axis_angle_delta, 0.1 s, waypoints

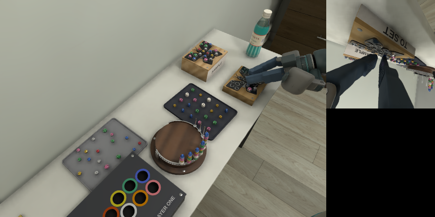R 353 -460 55, 85 15 -50, -18 98 0, 10. Base. Camera 410 145 565, 25 -58 -78, -92 -39 0

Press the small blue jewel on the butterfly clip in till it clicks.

position: 0.0 0.1 -0.8; rotation: 0.40 0.91 -0.11 0.8
base: 0.0 -0.1 0.0
